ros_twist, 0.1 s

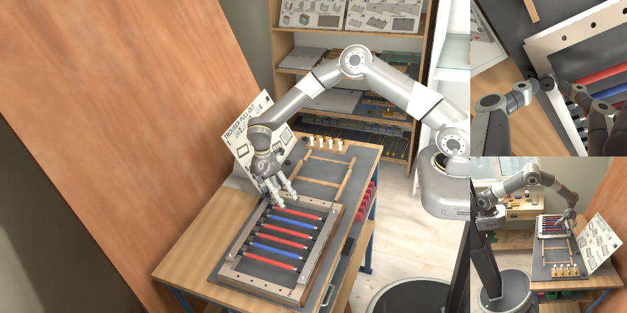R 686 -53 950, -4 2 -100, -77 63 4, 28, tips 0 -27 176, 30 125 157, 0 25 178, -30 123 158. Base. Camera 372 1226 2060, 26 -78 -58, -97 -23 -12

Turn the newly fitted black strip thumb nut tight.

twist: {linear: {x: 0.002, y: -0.005, z: -0.007}, angular: {x: -0.01, y: -0.01, z: 1.29}}
gripper: {position: 0.022}
thumb: {thumb_x: 0.000, thumb_y: 0.000, thumb_z: 0.000}
index: {index_x: 0.000, index_y: 0.000, index_z: 0.000}
middle: {middle_x: 0.000, middle_y: -0.017, middle_z: 0.000}
ring: {ring_x: 0.000, ring_y: 0.000, ring_z: 0.000}
cmd_vel: {linear: {x: 0.000, y: 0.000}, angular: {z: 0.00}}
